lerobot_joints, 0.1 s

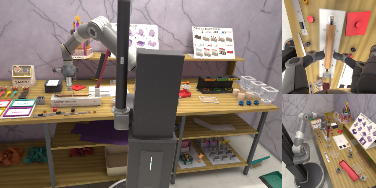R joints -69 47 -25 80 2 68 11, 447 517 125, 0 0 -100, 98 19 0, 22, tips 0 -24 158, 30 125 157, 0 22 160, -30 124 157. Torso joints 734. Base. Camera -1008 149 739, 91 -8 -40, -6 -100 7
{"j1.pos": -69.3, "j2.pos": 46.8, "j3.pos": -25.1, "j4.pos": 79.8, "j5.pos": 2.3, "j6.pos": 68.2, "j7.pos": 10.7, "grip.pos": 15, "thumb_x.pos": 0.0, "thumb_y.pos": -24.2, "thumb_z.pos": 158.2, "index_x.pos": 30.3, "index_y.pos": 124.9, "index_z.pos": 156.6, "middle_x.pos": 0.0, "middle_y.pos": 21.6, "middle_z.pos": 160.1, "ring_x.pos": -30.3, "ring_y.pos": 124.5, "ring_z.pos": 156.8, "t1.pos": 733.6, "forward.pos": 0.0, "left.pos": 0.0, "turn_left.pos": 0.0}

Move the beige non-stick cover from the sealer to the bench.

{"j1.pos": -68.9, "j2.pos": 48.8, "j3.pos": -24.7, "j4.pos": 79.8, "j5.pos": 4.2, "j6.pos": 65.6, "j7.pos": 12.9, "grip.pos": 15, "thumb_x.pos": 0.0, "thumb_y.pos": -23.3, "thumb_z.pos": 158.2, "index_x.pos": 30.3, "index_y.pos": 124.3, "index_z.pos": 157.0, "middle_x.pos": 0.0, "middle_y.pos": 21.7, "middle_z.pos": 160.0, "ring_x.pos": -30.3, "ring_y.pos": 124.5, "ring_z.pos": 156.8, "t1.pos": 733.7, "forward.pos": 0.0, "left.pos": 0.0, "turn_left.pos": 0.0}
